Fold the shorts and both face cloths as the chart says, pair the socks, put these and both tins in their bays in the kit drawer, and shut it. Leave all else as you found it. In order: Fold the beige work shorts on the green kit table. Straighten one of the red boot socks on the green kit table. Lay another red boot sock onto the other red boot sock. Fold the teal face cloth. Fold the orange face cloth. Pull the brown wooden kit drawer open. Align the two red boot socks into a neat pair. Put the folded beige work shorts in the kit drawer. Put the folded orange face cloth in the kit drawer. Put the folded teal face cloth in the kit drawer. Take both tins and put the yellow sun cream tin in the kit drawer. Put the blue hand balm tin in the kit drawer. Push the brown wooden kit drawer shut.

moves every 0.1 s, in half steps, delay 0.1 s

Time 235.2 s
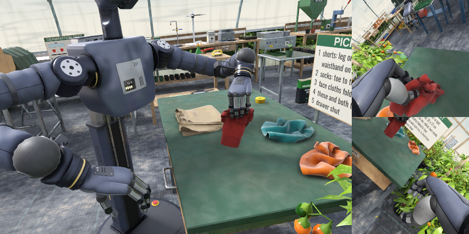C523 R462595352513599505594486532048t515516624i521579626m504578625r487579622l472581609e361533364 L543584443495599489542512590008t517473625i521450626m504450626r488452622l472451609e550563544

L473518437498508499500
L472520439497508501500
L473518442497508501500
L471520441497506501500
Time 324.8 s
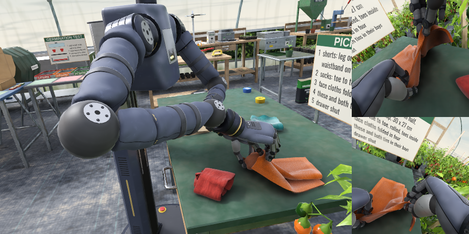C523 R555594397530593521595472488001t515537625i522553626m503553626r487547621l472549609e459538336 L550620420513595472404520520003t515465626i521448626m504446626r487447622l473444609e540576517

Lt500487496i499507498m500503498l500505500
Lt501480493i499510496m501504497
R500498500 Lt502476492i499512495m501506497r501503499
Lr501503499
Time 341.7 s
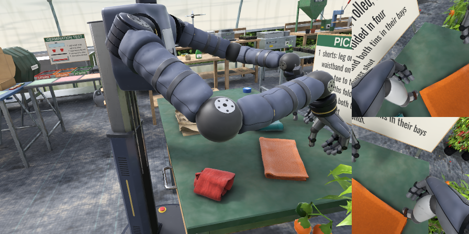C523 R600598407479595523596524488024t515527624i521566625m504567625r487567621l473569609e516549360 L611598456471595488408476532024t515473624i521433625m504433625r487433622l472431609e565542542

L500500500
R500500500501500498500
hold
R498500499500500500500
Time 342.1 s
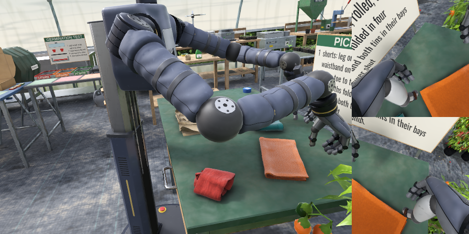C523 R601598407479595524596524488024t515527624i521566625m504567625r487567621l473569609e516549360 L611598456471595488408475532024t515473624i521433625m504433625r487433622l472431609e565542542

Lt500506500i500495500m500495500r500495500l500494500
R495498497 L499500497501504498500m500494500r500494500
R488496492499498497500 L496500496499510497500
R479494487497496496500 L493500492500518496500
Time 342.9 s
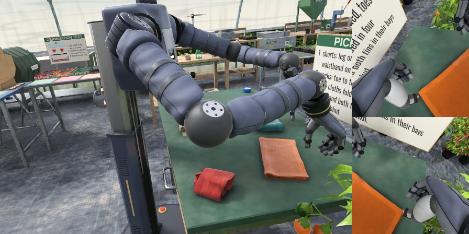C523 R594596402483596521598520491024t515527624i521566625m504567625r487567621l473569609e509549354 L609598454473596495416479549036t515478624i521428625m504427625r487427622l472425609e565542541

R467492481497494496500 L484502479501530494500
R467492481498496495500 L482504478501530494500
R465494480496496494500 L479506476503530495500
R467494481496494494500 L479504476503528495500
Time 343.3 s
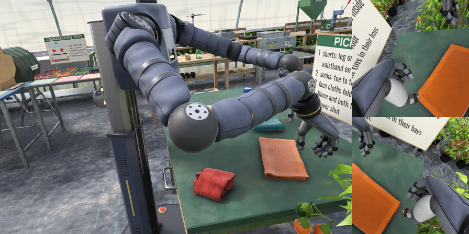C523 R587594398486597518599515494024t515527624i521566625m504567625r487567621l473569609e502547349 L605599449477597503428481567036t515478624i521428625m504427625r487427622l472425609e566541538

R466494483497494496500 L479504474503528495500
R466494483497496496500 L479504471501530494500
R467494486496496494500 L479504471500528496500
R467494486496494494500 L475506470502528496500
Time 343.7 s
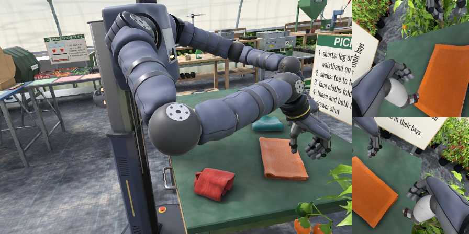C523 R579593394489598515599511497024t515527624i521566625m504567625r487567621l473569609e493545344 L600600443483598509444483581036t515478624i521428625m504427625r487427622l472425609e567541534

R467496486496492494500 L473506469500530496500
R469496487496490494500 L471506465500530496500
R469496487496490494500 L470508462500528496500
R469496487496492494500 L468510457500530496500
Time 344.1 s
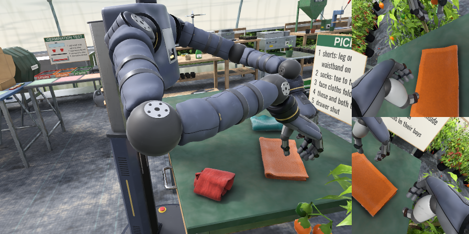C523 R572592391494599511600506503024t515527624i521566625m504567625r487567621l473569609e485542339 L595601436488598513463484592036t515478624i521428625m504427625r487427622l472425609e567542529

R469496487496492494500 L464510455500530496500e502500461
R468496488496492494500 L465512453500528496500
R466496487496492494500 L466512452500528496500
R463498488496492494500 L464516451500530496500
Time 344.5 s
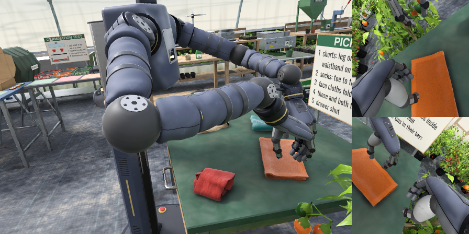C523 R565591388498600508600501509024t515527624i521566625m504567625r487567621l473569609e477538336 L587604426495599515484484597036t515478624i521428625m504427625r487427622l472425609e567543520

R463498488496492494500 L466516452499530497500
R461500489497490492500 L469520451499528497500
R459502488497488492500 L471526450499526497500
R456502489496488491500 L472534453501524498500
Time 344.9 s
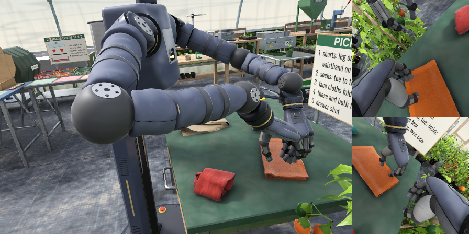C523 R557591385504600506598495517024t515527624i521566625m504567625r487567621l473569609e468531333 L581608415500599515506485599036t515478624i521428625m504427625r487427622l472425609e565545509

R458502490496488491500 L478540455500520500500
R465502494497490492500 L484534465500514500500
R475502496498494495500 L489524477498510499500
R487500498 L495514488
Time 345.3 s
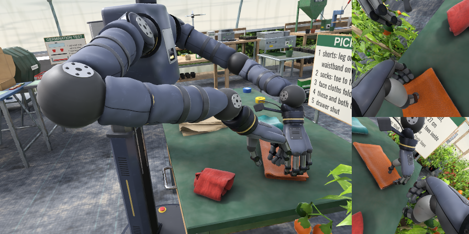C523 R549591383510599503596490525024t515527624i521566625m504567625r487567621l473569609e459522332 L576616406503599516519484597036t515478624i521428625m504427625r487427622l472425609e560548496

R496500500500498500500
L500500500500500500500
hold
hold
L500504500
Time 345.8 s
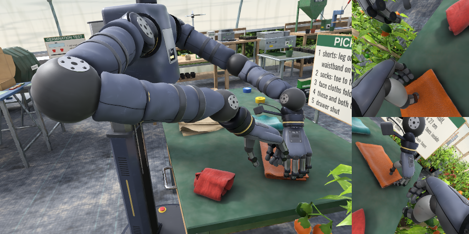C523 R548592383510599503596489526024t515527624i521566625m504567625r487567621l473569609e457520331 L576617405503599515521485597036t515478624i521428625m504427625r487427622l472425609e558549494

L500508500
L500510500497500501500
L500512500
L499512502
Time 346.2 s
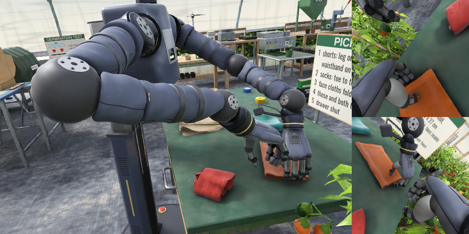C523 R548592383510599503596489526024t515527624i521566625m504567625r487567621l473569609e457520331 L576618405503599514521485597036t515478624i521428625m504427625r487427622l472425609e558549494

L500510500
L500506500
L500502500
Li500499501
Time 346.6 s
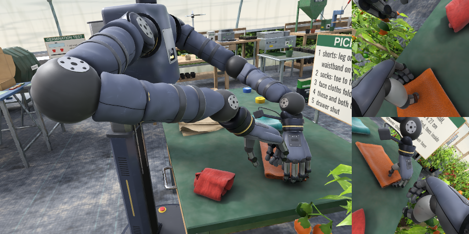C523 R548592383510599503596489526024t515527624i521566625m504567625r487567621l473569609e457520331 L576621405503599514521486597036t515479624i521429625m504427625r487427622l472425609e557550493

Lt501500501
Li500498501
L502502501500500500500
hold
Lt500495499i500504500m500503500r500505500l500504500
L501502503t500494499i500505500m500504500r500506500
L502502505503500499500t500494500i500506500m500504501r500506500l500505500
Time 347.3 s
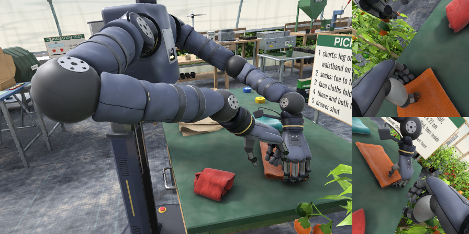C523 R548592383510599503596489526024t515527624i521566625m504567625r487567621l473569609e457520331 L576620405503599514521486597032t515477624i521430626m504429625r487430622l472427609e557550493

L501502507505500498500i500505500m500504500r500506500l500505500
L501502507505500498500t500496500i500505500m500505500r500506500l500505500
L501502507505500498500t500495500i500506500m500505500r500506500l500506500
L501502507505500498500i500505500m500505500r500506500l500506500
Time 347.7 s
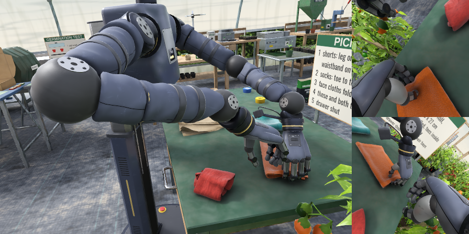C523 R548592383510599503596489526024t515527624i521566625m504567625r487567621l473569609e457520331 L576621406504599517521483596020t515471624i521437626m504435625r487437622l472434609e557550493

L501502507504500500500t500496500i500506500m500505500r500506500l500506500
L502502505504500500500t500496500i500506500m500505500r500506500l500506500
L502502505504500500500t500495500i500506500m500505500r500506500l500506500
L499502506504500500500t500495500i500507500m500505500r500506499l500506500
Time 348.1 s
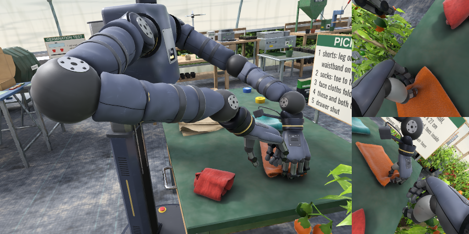C523 R548592383510599503596489526024t515527624i521566625m504567625r487567621l473569609e457520331 L576621407504598520520479596010t515467625i521443626m504441625r487445622l472441610e558549493

L500502504503500499500t500493500i500508499m500505500r500507499l500506500
L501502503t500496499i500509498m500506500r501506500l500506500
Li500505499m500506500l500505500
Lm500507499
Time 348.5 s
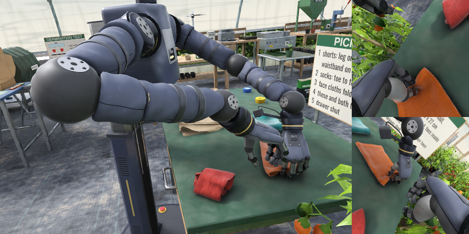C523 R548592383510599503596489526024t515527624i521566625m504567625r487567621l473569609e457520331 L576621408505598522520478595007t515468626i522447626m504446626r487452622l472449610e558549493

Lt500493499i499504499m500505499
Lt501486497i499507498m500503498
Lt501479494i499511496m500504497
Lt502474491i498514494m500506496
Li498513495
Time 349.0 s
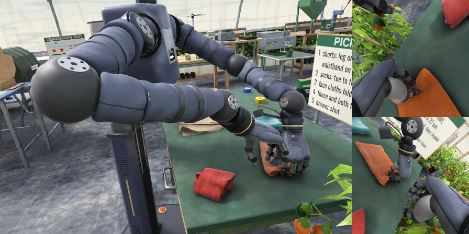C523 R548592383510599503596489526024t515527624i521566625m504567625r487567621l473569609e457520331 L576621408505597522520478595004t515468626i522449626m504448626r488453622l472451610e558549493

Lt502476492m501506497
hold
hold
L501494503497500501500e507494508
L502486505493500501500
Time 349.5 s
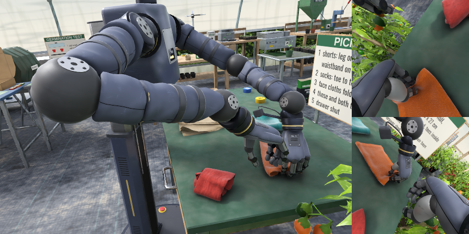C523 R548592383510599503596489526024t515527624i521566625m504567625r487567621l473569609e457520331 L576620408505598522520478595004t515467626i521448626m504448626r488453622l472451610e558549493

L504478511487500503500
L504472515482500504500
L505468521482500504500
L506466523480500504500
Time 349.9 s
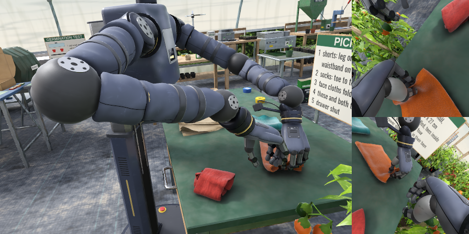C523 R548592383510599503596489526024t515527624i521566625m504567625r487567621l473569609e457520331 L577616410503599512521488597003t515466625i521448626m504448626r488453622l472451610e561549500

L507468526479500505500
L507470530479500505500
L509468536479500505500
L510468543479500505500
